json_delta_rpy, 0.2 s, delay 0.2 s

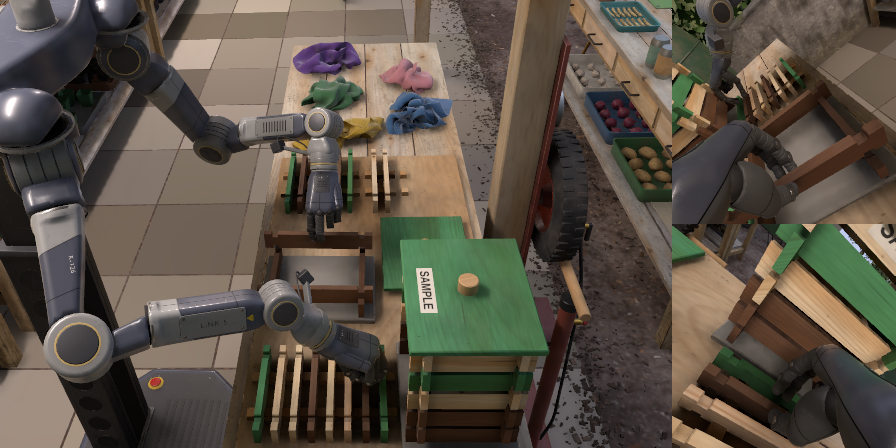R 582 -306 83, 8 0 -100, 100 1 8, 15, tips 15 31 124, 23 61 125, 6 62 126, -10 40 66, -22 39 60. L 481 49 121, 0 -5 -100, 0 100 -5, 8, tips 15 -35 124, 24 -57 126, 6 -58 125, -10 -42 56, -22 -42 51. Base. Camera 597 -1029 1025, -5 77 -63, 100 4 -3

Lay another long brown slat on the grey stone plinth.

{"left": {"position": {"x": 0.4, "y": 0.1, "z": -1.3}, "rotation": {"roll": 0.0, "pitch": 0.0, "yaw": 0.1}, "grip": 0.00}}
